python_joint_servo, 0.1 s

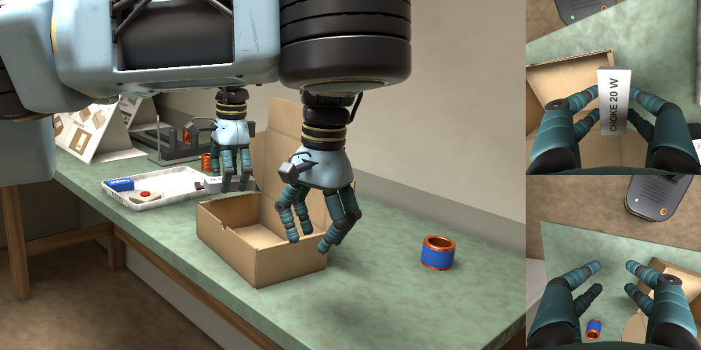R joints 107 53 -116 113 94 -74 -53, 438 -211 146, 0 0 -100, -34 94 0, 32, tips 19 -24 131, 19 24 131, -19 24 131, -19 -24 131. L joints 60 32 -65 96 -115 100 135, 483 126 113, 0 0 -100, 18 98 0, 32, tips 19 25 130, 19 -24 131, -19 -24 131, -19 25 131. Torso joints 758. Base. Camera 12 -720 454, 52 79 -32, 84 -53 4
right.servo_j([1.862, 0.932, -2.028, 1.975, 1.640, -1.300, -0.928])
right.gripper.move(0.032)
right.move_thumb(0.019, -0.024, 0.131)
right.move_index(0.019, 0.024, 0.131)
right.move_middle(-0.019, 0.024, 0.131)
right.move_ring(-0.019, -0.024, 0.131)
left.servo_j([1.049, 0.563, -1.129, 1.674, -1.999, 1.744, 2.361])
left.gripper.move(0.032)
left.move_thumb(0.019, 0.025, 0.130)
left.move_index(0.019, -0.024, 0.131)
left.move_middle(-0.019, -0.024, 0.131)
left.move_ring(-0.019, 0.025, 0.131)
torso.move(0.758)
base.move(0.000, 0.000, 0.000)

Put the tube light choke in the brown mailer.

right.servo_j([1.862, 0.934, -2.028, 1.976, 1.640, -1.299, -0.928])
right.move_index(0.019, 0.024, 0.132)
left.servo_j([1.090, 0.332, -1.166, 1.521, -2.050, 1.760, 2.540])
left.gripper.move(0.017)
left.move_thumb(0.019, 0.009, 0.126)
left.move_index(0.019, 0.001, 0.121)
left.move_middle(-0.019, 0.001, 0.121)
left.move_ring(-0.019, 0.000, 0.122)
